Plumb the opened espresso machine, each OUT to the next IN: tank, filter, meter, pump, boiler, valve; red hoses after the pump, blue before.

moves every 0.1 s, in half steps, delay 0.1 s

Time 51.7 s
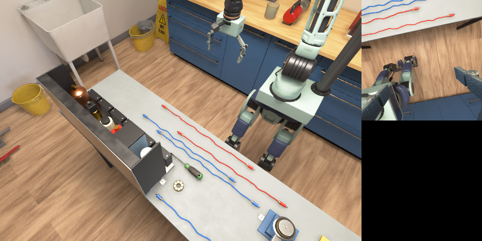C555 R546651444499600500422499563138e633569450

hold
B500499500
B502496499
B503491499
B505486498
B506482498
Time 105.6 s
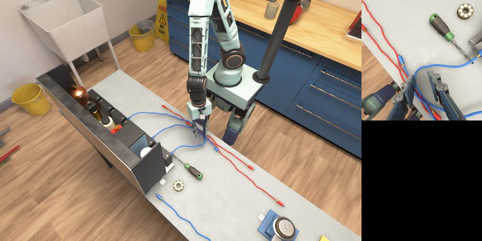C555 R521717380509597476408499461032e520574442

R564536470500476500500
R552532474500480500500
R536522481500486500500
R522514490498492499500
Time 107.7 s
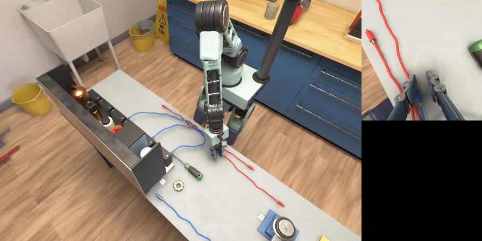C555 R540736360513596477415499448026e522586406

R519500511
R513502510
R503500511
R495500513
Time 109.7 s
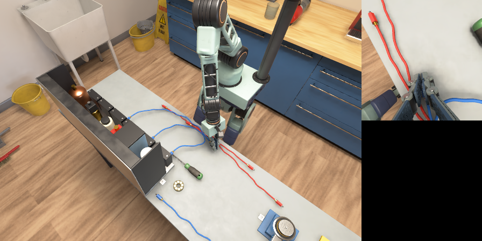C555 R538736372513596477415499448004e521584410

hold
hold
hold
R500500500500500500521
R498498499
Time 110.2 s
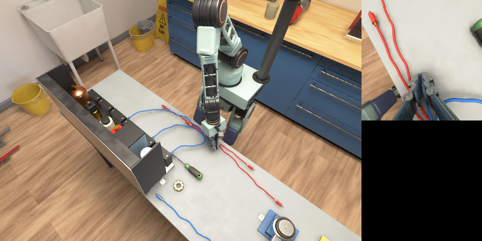C555 R538736372513596477415499448004e521584410

hold
hold
hold
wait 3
R496500507
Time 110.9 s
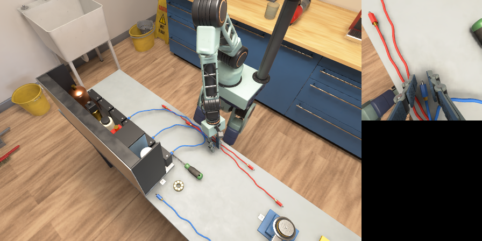C555 R538736372513596477415499448027e520584411

R494500515500502500500
R489500524500504500500
R485500526500506500500
R486500520
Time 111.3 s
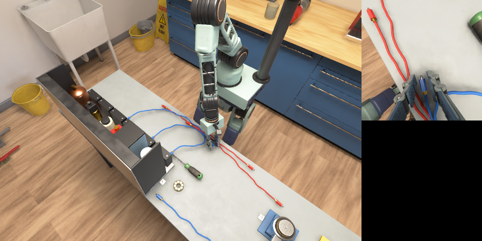C555 R536736375513596477414499449027e520584412

R492500509
hold
hold
R497502505508502502500
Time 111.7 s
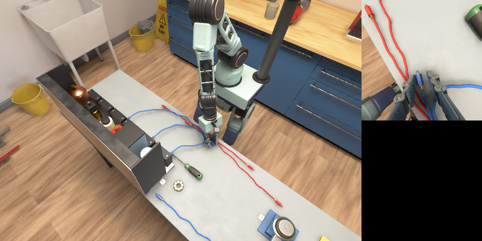C555 R534736377513596477413499450027e518583414

R492504509510502506473
R496502507507500504500
hold
R497500501
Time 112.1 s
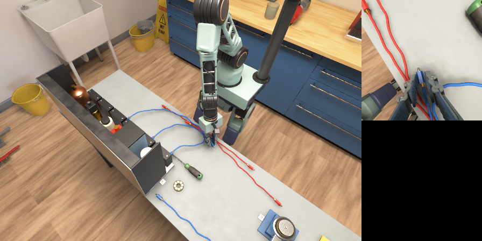C555 R534736378510598482413500451015e521583412

hold
hold
hold
hold
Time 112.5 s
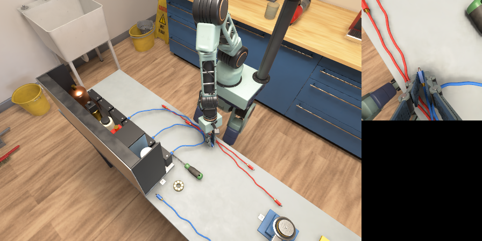C555 R533736378510598482413500451013e521583412

R500492500
R500482500
R496464495500502500500
R488448489500506500500
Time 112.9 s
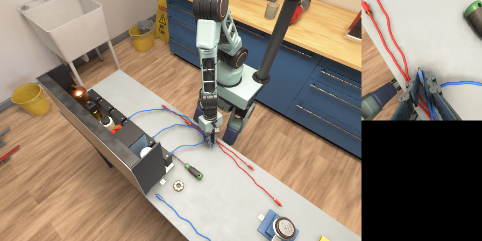C555 R533732378510598482413500451013e522580417

R478430478500510500500
R470418471498514499500
R463412465498520499500
R456414463498524499500
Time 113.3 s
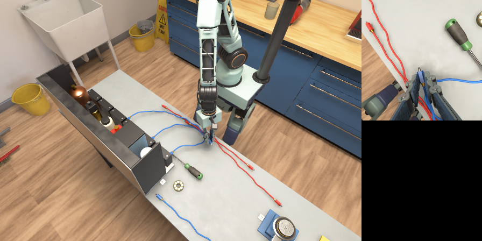C555 R527715372507598480408499461013e525573435

R451424469497530498500
R443436479497536498500
R437448494497546498500
R431458504498554499500
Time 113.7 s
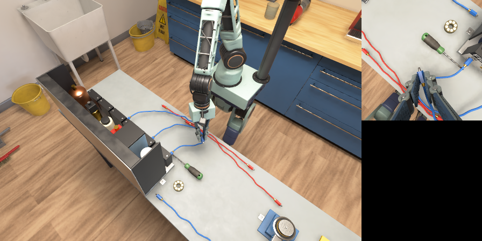C555 R517701368504597477402500483013e532570441

R427466511497558501500
R425472515497558501500
R432488518499554502500
R440508523499550502500
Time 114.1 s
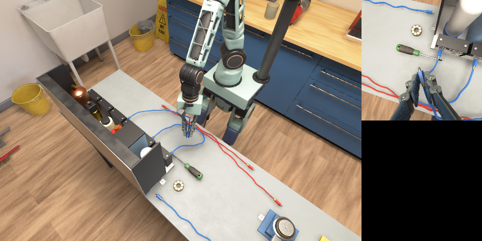C555 R501694371494597475403500525013e539568443

R451538529499542502500
R462562534499534502500
R468580535501528503500
R472588532501524503500
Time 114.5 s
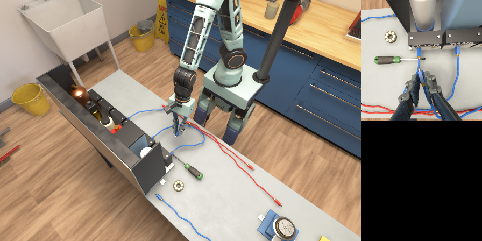C555 R491704377487597477415501552013e533569441

R471584518501522503500
R468568500501520503500
R465550480502516501500
R464532470500510500500
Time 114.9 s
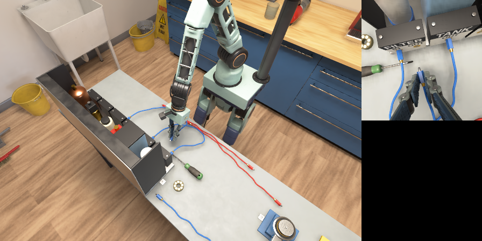C555 R484721379483596480424500565013e522576429

R469520470500506500500
R475510474499504502500
R485504482
R492502491
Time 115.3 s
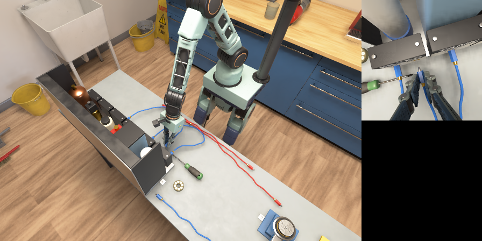C555 R478725373482596481427500569013e517581422

hold
R498498499
hold
hold
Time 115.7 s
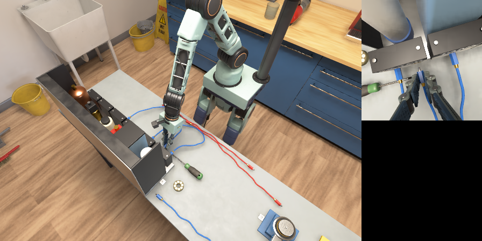C555 R477725373481596481427500569013e516581421

R498500496499498502500
R495500493496498502500
R493500489
R490500490
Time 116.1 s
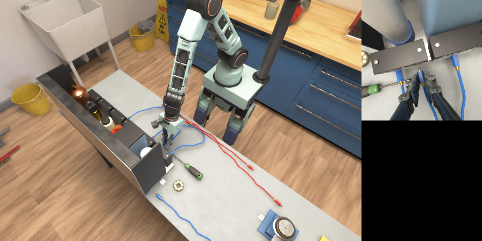C555 R476725371481596479427500568013e516581421

R489500487499500502500
R487498486496500502500
R483496481495500504500
R481494477494498506500
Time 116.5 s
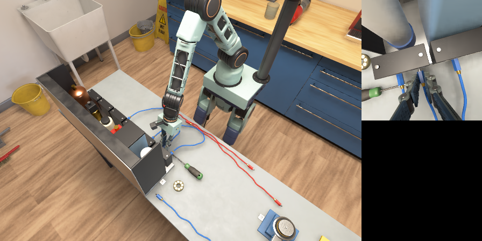C555 R475725370480596479427500568013e515582420

R477494471492498507500
R472492465492500507500
R469492461492500507500
R469492461491500508500
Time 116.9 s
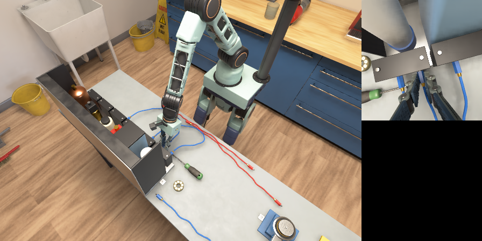C555 R474725369480596479427500568013e515583419

hold
R472492465
R480494475493500505500
R487496486496500502500
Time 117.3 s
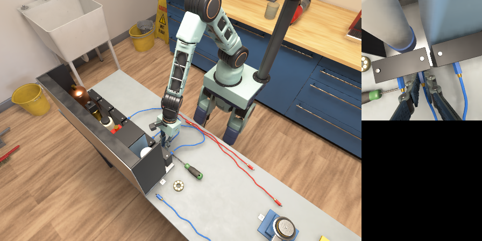C555 R474725369480596479427499568013e515583419

R496498495497500501500
R503500502500500500500
R504500505501500498500
hold
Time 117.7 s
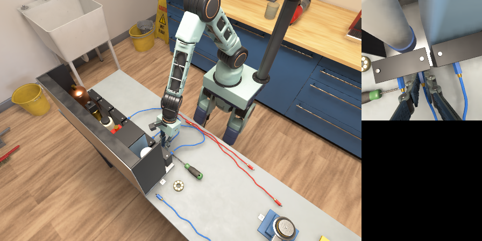C555 R474725369480596479427500568013e515583419

hold
R502500501500500500500
R500500500500500500514
hold
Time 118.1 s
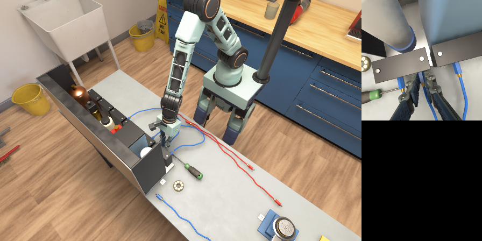C555 R474725369480596479427500568013e515583420

R500500500
hold
R500498500500500500504
R503492502
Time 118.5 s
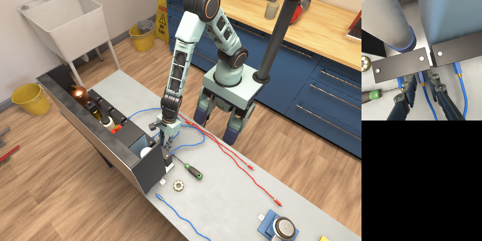C555 R474725369481596479427500568029e515583420

R508482507500502500500
R516466516500508500500
R525452521500514500500
R536448514500524500500
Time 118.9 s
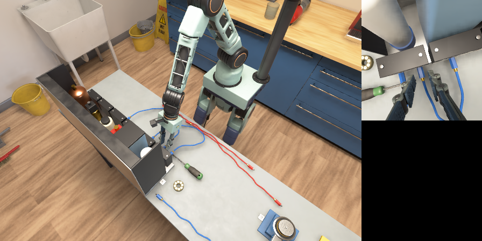C555 R477718372479596480431500572032e521578424

R540456498500534500500
R544472468503540499500
R545486438503544499500
R545500417501546498500
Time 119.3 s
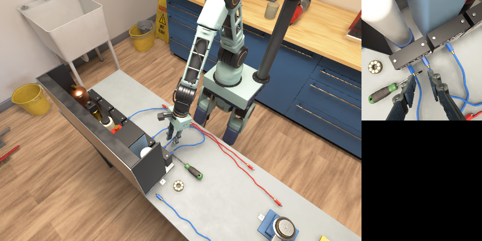C555 R485711368475596486450500587032e533574422

R546506404500546500500e527526425
R545508401500546500500e523534423
R544508403500546500500
R536510405500546500500
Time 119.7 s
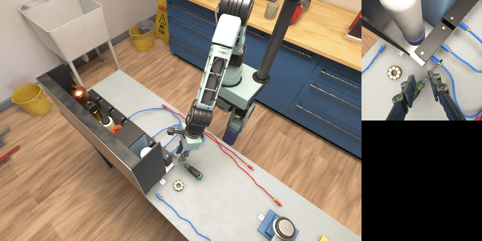C555 R495712347473596495483500599032e539579407

R521514411498544499500
R495520421498544499500
R467524428498544499500
R441530438498544499500
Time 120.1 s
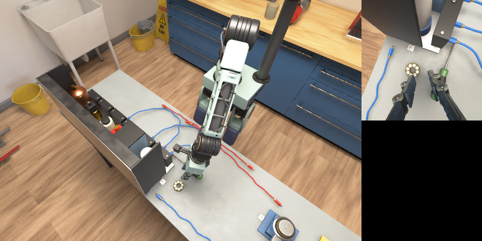C555 R498715329473596505517500599032e542591390

R422532446497544501500
R414532448497544501500
R417530452497540501500
R431526460497534501500
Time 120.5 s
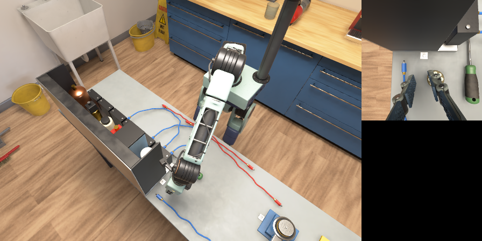C555 R482722317477596513549499587032e534609377

R444522468497528501500
R463516476497520501500
R477512484497512501500
hold
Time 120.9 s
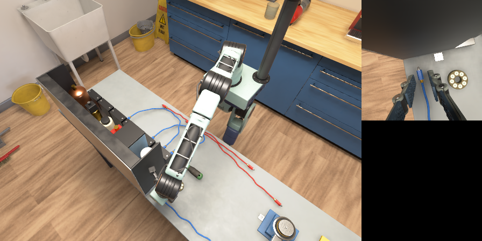C555 R471727311481597517564500576032e525627371

R497502498
hold
hold
R498508499
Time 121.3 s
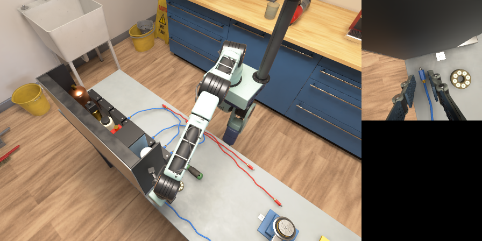C555 R470727311480597516565500576032e525629371

R500518500
R500532500
R500536500
R500530500
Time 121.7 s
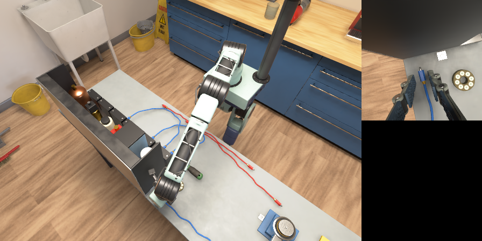C555 R470733311480597516565500576032e524632370

R500520500
R500508500
hold
hold
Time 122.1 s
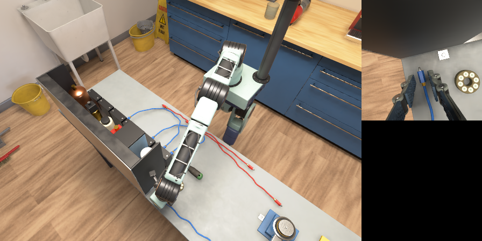C555 R470736311480597516565501576032e524634370

R500502500500500500490
R500502500500500500490
R500502500500500500470
hold
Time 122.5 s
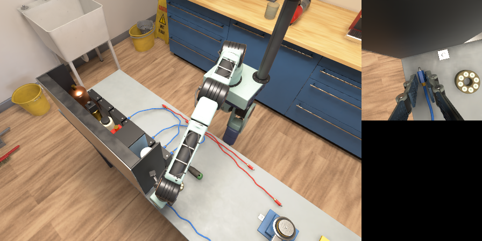C555 R470736311480597516565501576022e524634370

hold
hold
hold
hold
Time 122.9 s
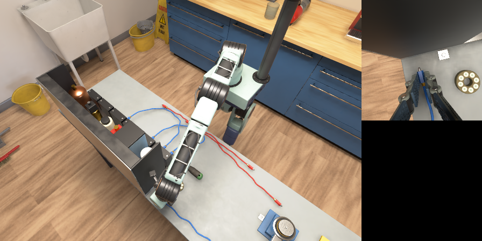C555 R470736311480597516565501576014e524634370

hold
hold
R500492500
R502482501
R507464504
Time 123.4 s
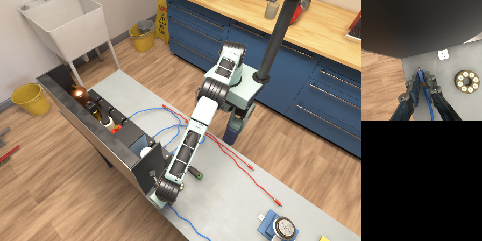C555 R470735311480597516565501576013e524633370

R514448508
R527432513
R541422521
R549416528
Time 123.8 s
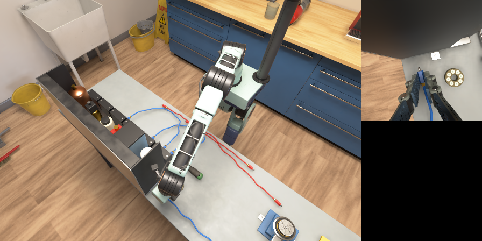C555 R475723313480597515565502576013e527623372

R556414532e534414538
R560422537
R560432544501500498500
R560446555500498496500
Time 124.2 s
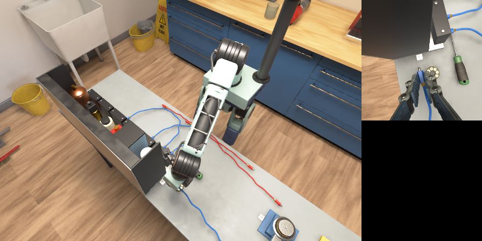C555 R487705320480597515565502576013e536604380

R563456566500496496500
R567466573500496496500
R566472577500494496500
R556478583499492495500
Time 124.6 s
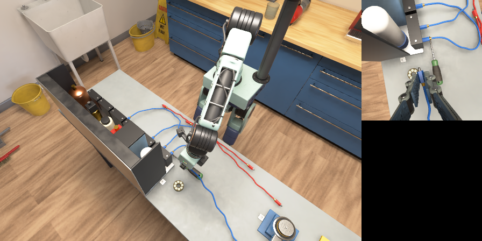C555 R503696337482597513562501579013e546584398

R546482589499488495500
R528490592499482495500
R512498595500478496500
R500504601500474496500
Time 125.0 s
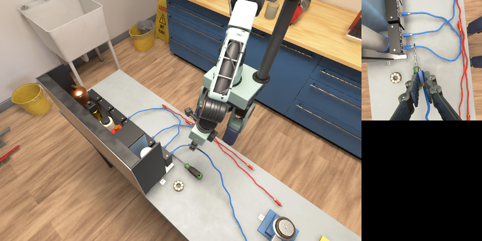C555 R509693355483598509553501585013e549575412

R490508605500472496500
R486510605499472495500
R481510605500472496500
R474510598501474498500
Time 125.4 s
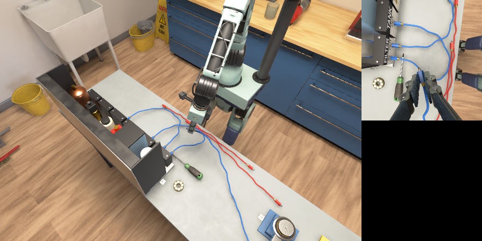C555 R507695377485599504534501594013e550568430

R463512589501478498500
R445514584502482501500
R433514577502488504500
R427516576502490504500
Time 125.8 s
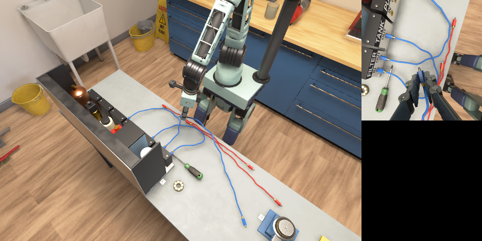C555 R497698397484599502519501598013e550566440

R423518574501490505500
R419518573501490505500
R420516572503492506500
R421516570503492506500
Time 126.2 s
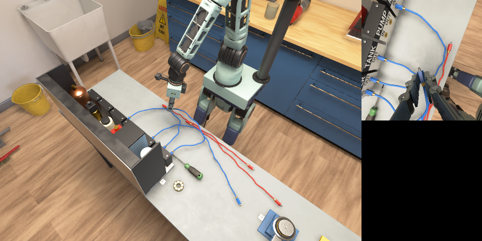C555 R480702413482598501512501599013e546567440

R420518572501490505500
R419518573500490507500
R422518568500488507500
R422520556501480505500
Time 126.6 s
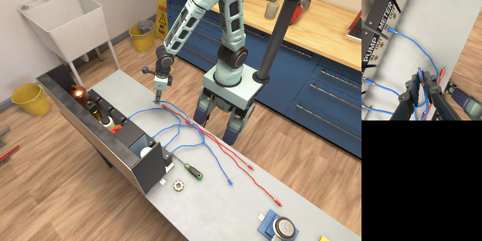C555 R463706429477597501505501600013e536569437

R418524547501472503500
R416528530501462503500
R417530517500452500500
R419532504500444500500
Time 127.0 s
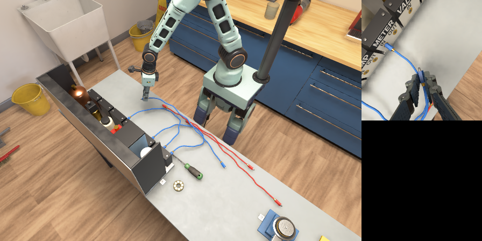C555 R446711438477597496482500598013e520574441

R420534495500442500500
R427534486500444500500
R438534476500448500500
R449530468500458500500
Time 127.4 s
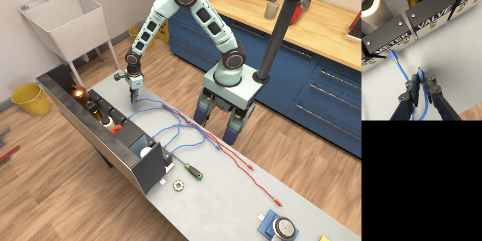C555 R429719436482598488443500582013e503584449

R459524463499468502500
R469516466501480503500
R476510473501490503500
R484504484500498500500
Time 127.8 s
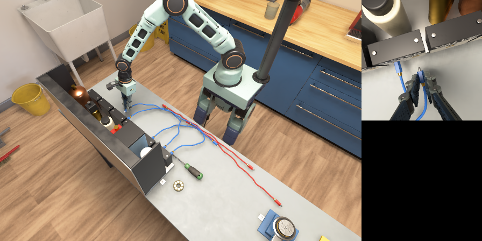C555 R420723429484597484427499569013e493593450

R492502491
hold
hold
hold
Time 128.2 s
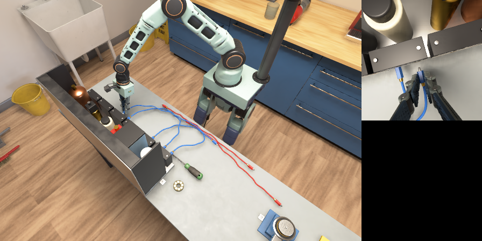C555 R419724427485598484427500568013e492594449

hold
R496502495498498503500
R491502492494496506500
R492502491
R490500490
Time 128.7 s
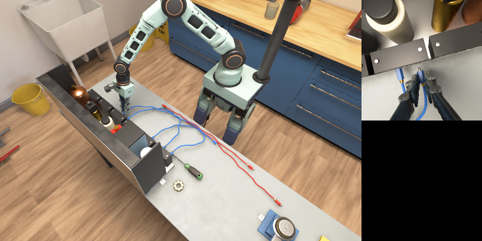C555 R418724426483597482426499567013e491595450

R489500487499500502500
R486498488498500503500
R485496487495500504500
R479494481
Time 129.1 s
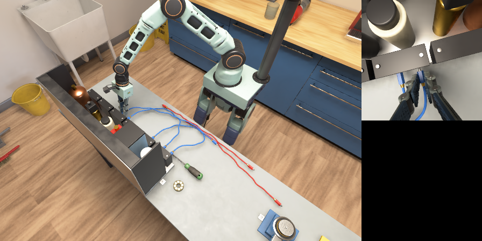C555 R416724425482597481426499567013e490595450

R474494473496500507500
R472492472495500509500
R470492469494500510500
R472490472
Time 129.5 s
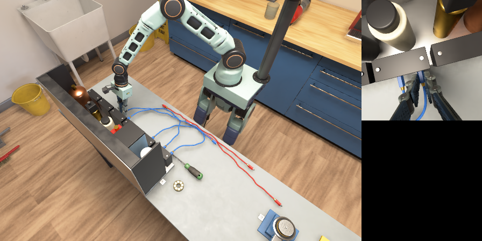C555 R415724423482596480426500567013e490597450

R470490471
R472490472
R479492481496500507500
R488494489498500503500
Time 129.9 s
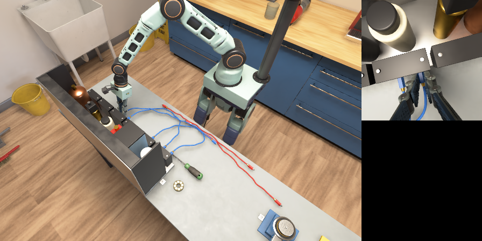C555 R415724423482596481426500567013e489597449

R498496496500500500500
R502498504503500499500
R504498505
hold
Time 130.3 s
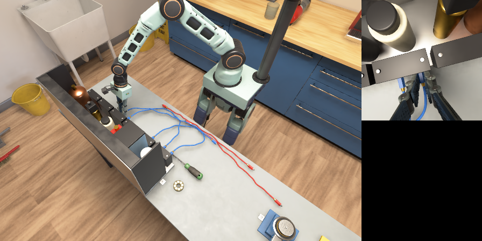C555 R415724423482597482426499567013e490596449

hold
R502498501
R500500500500500500514
R500500500
R500500500
